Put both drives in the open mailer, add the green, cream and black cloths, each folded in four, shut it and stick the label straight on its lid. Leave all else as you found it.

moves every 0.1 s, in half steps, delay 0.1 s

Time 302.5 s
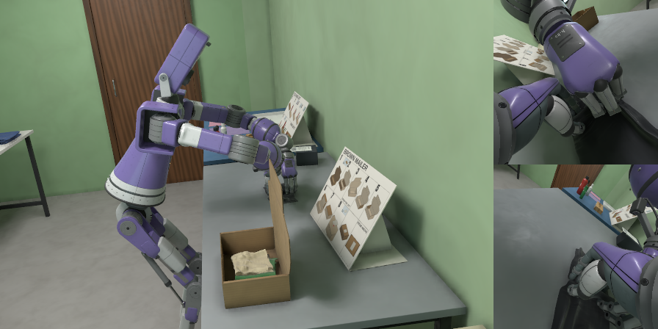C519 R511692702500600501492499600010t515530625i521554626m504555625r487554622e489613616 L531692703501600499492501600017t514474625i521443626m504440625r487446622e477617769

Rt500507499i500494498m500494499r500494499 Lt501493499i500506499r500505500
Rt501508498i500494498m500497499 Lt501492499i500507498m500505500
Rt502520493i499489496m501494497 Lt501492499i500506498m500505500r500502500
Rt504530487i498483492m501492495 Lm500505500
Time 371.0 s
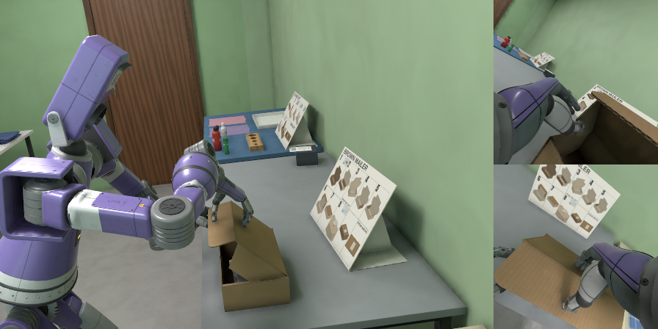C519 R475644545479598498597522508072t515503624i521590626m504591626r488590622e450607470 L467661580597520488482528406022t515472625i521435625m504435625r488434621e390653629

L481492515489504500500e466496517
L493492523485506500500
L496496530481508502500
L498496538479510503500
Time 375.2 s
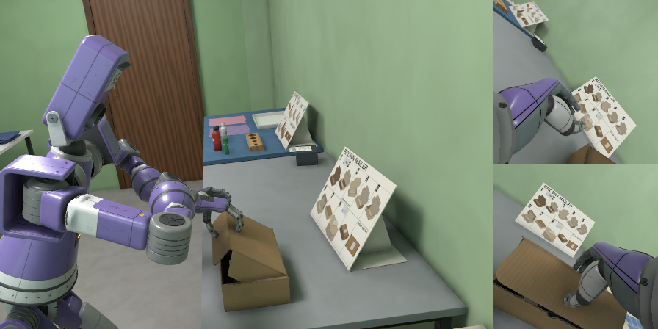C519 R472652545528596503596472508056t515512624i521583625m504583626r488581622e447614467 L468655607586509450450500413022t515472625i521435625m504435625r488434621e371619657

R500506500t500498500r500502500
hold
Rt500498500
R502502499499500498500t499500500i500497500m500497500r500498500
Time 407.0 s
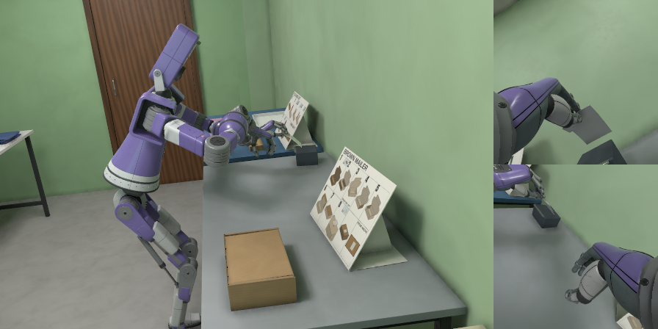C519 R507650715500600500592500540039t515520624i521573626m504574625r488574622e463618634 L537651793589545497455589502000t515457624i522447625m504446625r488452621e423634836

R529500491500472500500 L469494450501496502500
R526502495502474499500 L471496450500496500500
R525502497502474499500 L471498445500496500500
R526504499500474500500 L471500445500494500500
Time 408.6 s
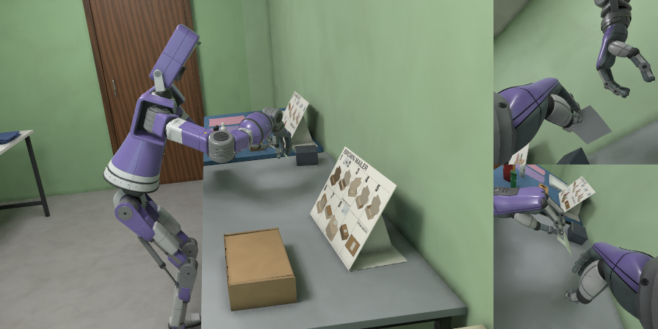C519 R527651714500600500543500590039t515520624i521573626m504574625r488574622e468615639 L515649744588547511453588494000t515457624i522447625m504446625r488452621e431656806

L495500485
L499500494t502489496i498510496m501505498
hold
hold
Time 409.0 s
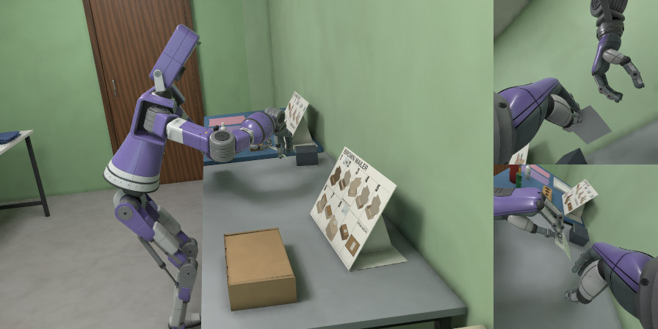C519 R528651714500600500541500591039t515520624i521573626m504574625r488574622e468615640 L515649741588547512454588494000t515457624i520447625m505446625r488452621e431657804

hold
hold
B499498500
B499495500
B498493500
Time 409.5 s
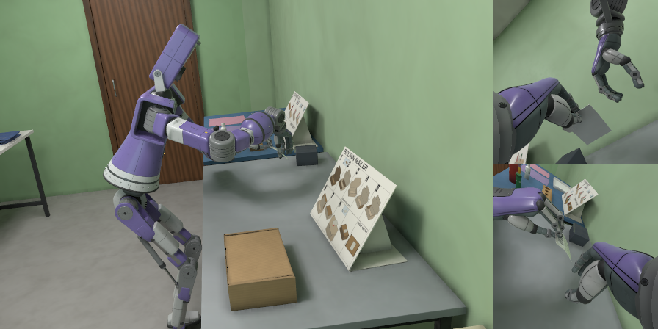C519 R528651714500600500541500591039t515520624i521573626m504574625r488574622e468615639 L515649741588547512454588494000t515458624i520447625m505446625r488452621e431657804

B498491500
B498489500
B497487500
B496486500
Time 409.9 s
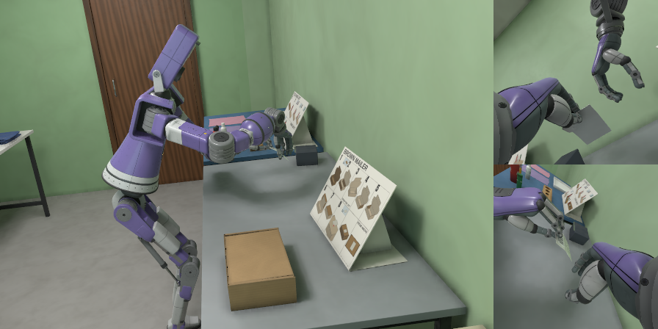C519 R527651710500600500541500591039t515520624i521573626m504574625r488574622e468615636 L514649738588547512454588494000t515458624i520447625m505446625r488452621e431657800

B496484500
B496482500
B495480499
B495479499
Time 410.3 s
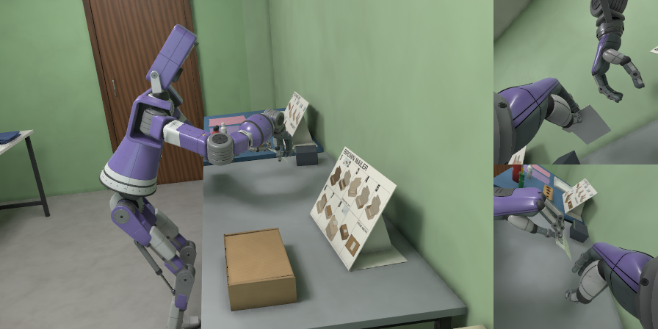C519 R526651704500600500541500591039t515520624i521573626m504574625r488574622e467615629 L513649731588547512454588494000t515458624i520447625m505446625r488452621e430657794

B494477500
B494475500
B493474500
B493472499
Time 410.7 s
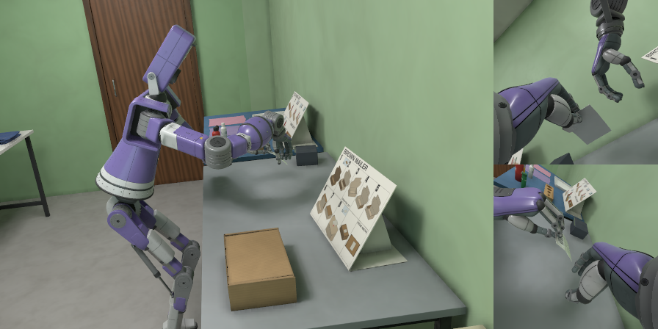C519 R525651694500600500541500591039t515520624i521573626m504574625r488574622e465615620 L512649721588547512454588494000t515458624i520447625m505446625r488452621e429657784

B493471500
B493469500
L500500500 B492468500
B492466499
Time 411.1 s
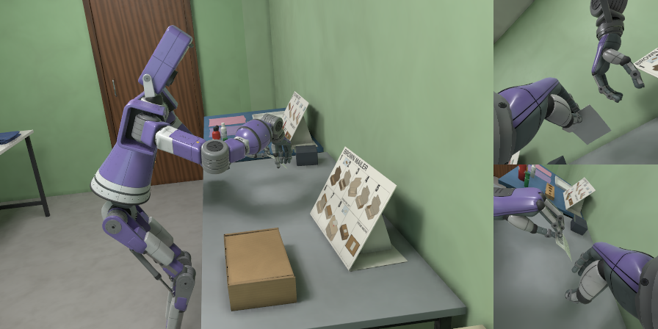C519 R523651680500600500542500591039t515520624i521573626m504574625r488574622e463615604 L510649708588547511454588494000t515458624i520447625m505446625r488452621e426657769

B491465499
B491463500
B491463500
B491462500
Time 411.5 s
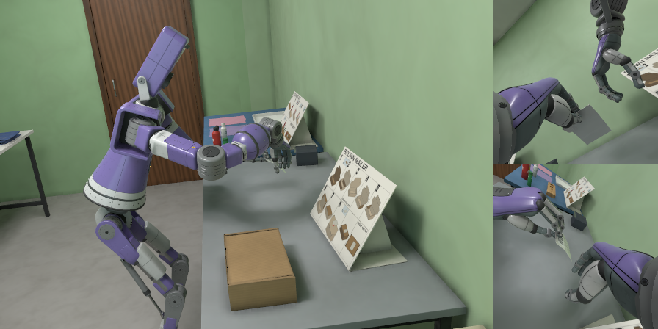C519 R521651665500600500542500591039t515520624i521573626m504574625r488574622e461615589 L508649692588547511454588494000t515458624i520447625m505446625r488452621e424657753

B491461499
B490460499
B490460499
B490459500
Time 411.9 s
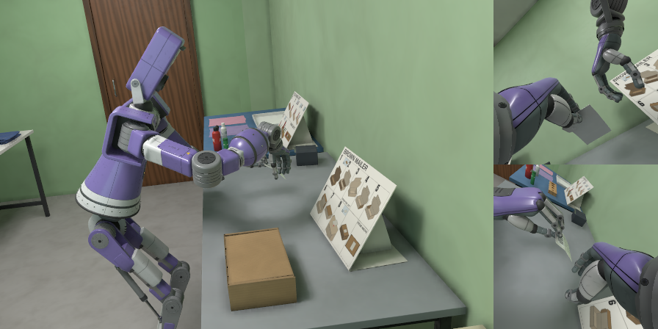C519 R518652648500600500542500591039t515520624i521573626m504574625r488574622e458615572 L505649676588547511454588494000t515458624i520447625m505446625r488452621e422657737

B490458500
B489457500
B489457499
B489457499
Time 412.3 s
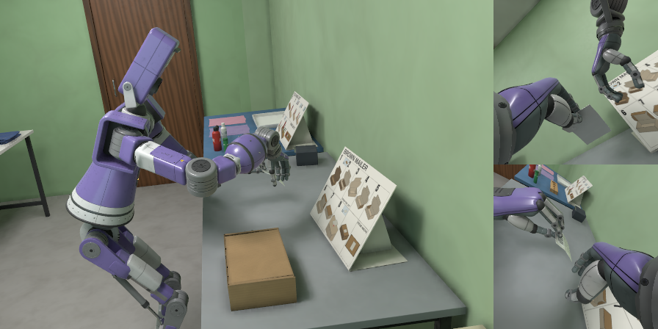C519 R516652632500600500542500591039t515520624i521573626m504574625r488574622e456615559 L503649660588547511454588494000t515458624i520447625m505446625r488452621e420657723

B490458499
B490457500
B490457500
B489457500
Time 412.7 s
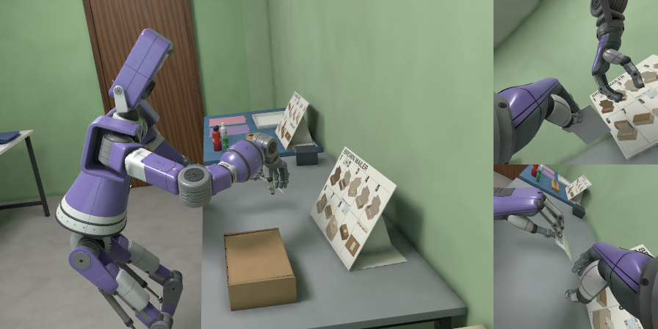C519 R513651614500600500542500591039t515520624i521573626m504574625r488574622e453615540 L500649642588547511454588494000t515458624i520447625m505446625r488452621e417657705

B489457499
B489457499
B490458500
B490458500
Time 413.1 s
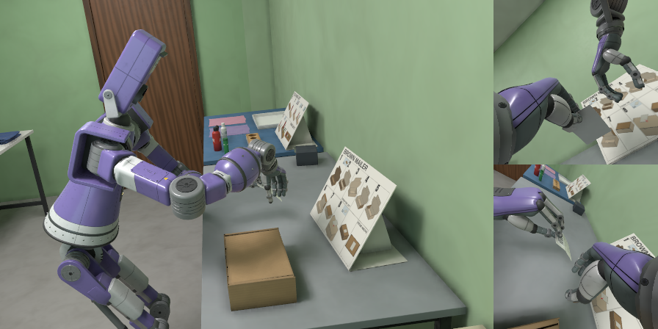C519 R510651594500600500542500591039t515520624i521573626m504574625r488574622e449615518 L497649621588547511454588494000t515458624i520447625m505446625r488452621e414657683

B490458500
B490458499
B490460499
B490461499
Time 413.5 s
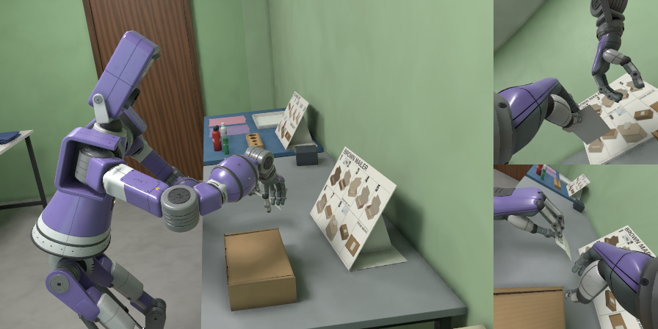C519 R508651578500600500542500591039t515520624i521573626m504574625r488574622e447615505 L495649606588547511454588494000t515458624i520447625m505446625r488452621e412657670

B490461500
B491463500
B491463500
B492464499
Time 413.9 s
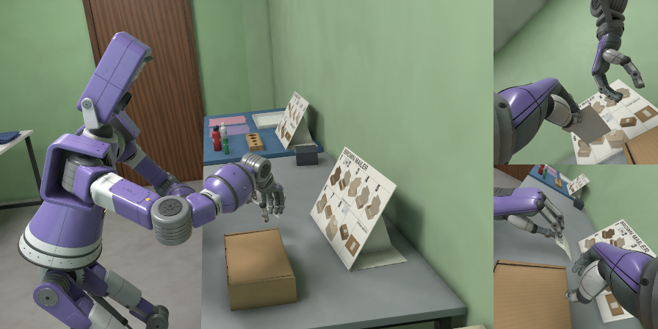C519 R505651560500600500542500591039t515520624i521573626m504574625r488574622e444615484 L492649587588547511454588495000t515458624i520447625m505446625r488452621e409657649

R500500500 B492465499
B492467500
B492468500
B492469500
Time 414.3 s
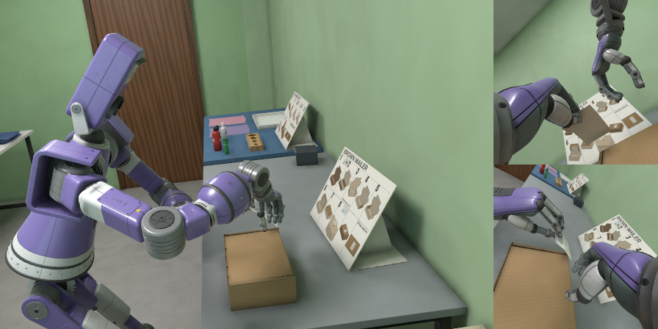C519 R503652547500600500543500590039t515520624i521573626m504574625r488574622e442615473 L490649574588547511454588495000t515458624i520447625m505446625r488452621e408657639

B493471499
B493473500
B493474500
B494475500
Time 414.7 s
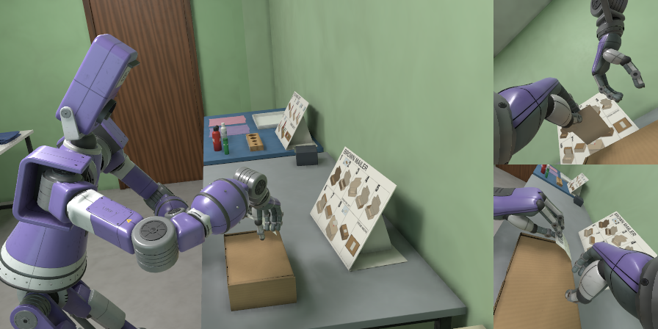C519 R501651534500600500543500590039t515520624i521573626m504574625r488574622e440615461 L488649562588547510454588495000t515458624i520447625m505446625r488452621e406657626

B495477499
B495478499
Lt501490496 B495480500
B496483500
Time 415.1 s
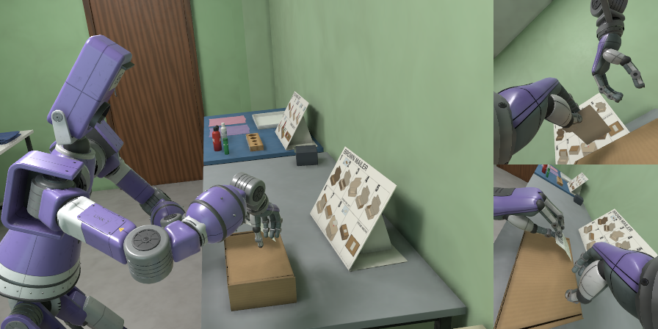C519 R499652523500600500543500590039t515520624i521573626m504574625r488574622e438615449 L487649551588547510454588495000t515458624i520447625m505446625r488452621e404657614

B496485500
B496486500
B497488500
B498490500
